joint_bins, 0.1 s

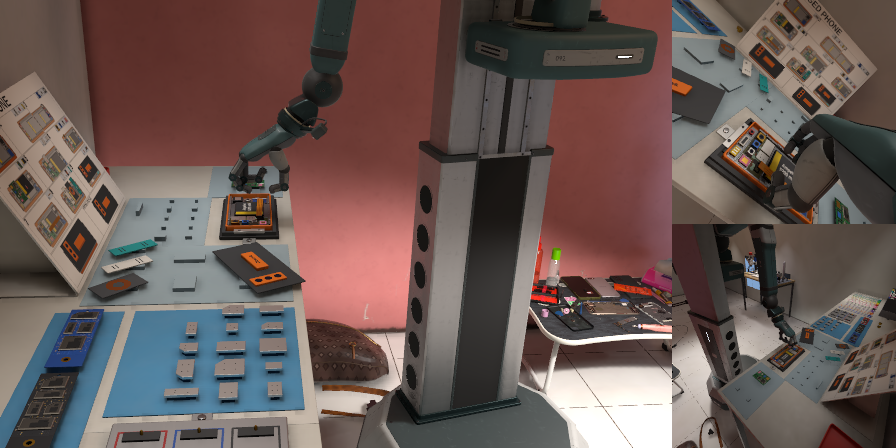R joints 104 62 110 -29 0, -53 -509 58, 0 -1 -100, -24 -97 1, 18, tips 17 24 107, 17 70 108, 6 44 74. Torso joints 803. Base. Camera 1211 -794 527, -87 30 -38, 32 95 3

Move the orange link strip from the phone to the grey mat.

129 131 124 132 131 35 128 133 127 128 124 128 128 128 128 128 128 128 128
